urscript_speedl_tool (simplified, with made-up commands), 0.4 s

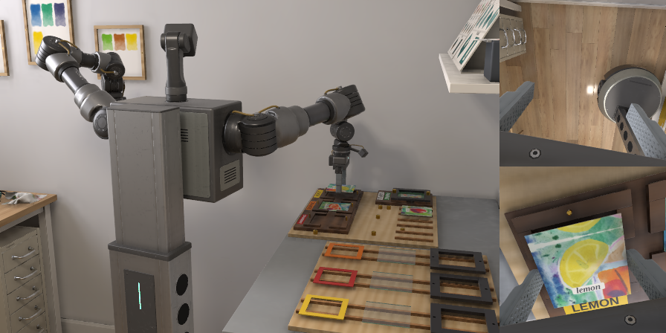R 332 589 2115, 0 100 0, -29 0 -96, 99. L -529 419 2260, 0 100 0, 89 0 -45, 110. Base. Camera 650, 0 23 97, 100 1 0

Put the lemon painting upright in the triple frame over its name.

right: speedl(in_tool([-0.001, 0.001, 0.040, 0.09, -0.09, 0.00]), a=5)
right: rq_move(34)
left: speedl(in_tool([0.000, 0.000, 0.000, 0.00, 0.00, 0.00]), a=5)
left: rq_move(0)
set_base([0.000, 0.000, 0.000])
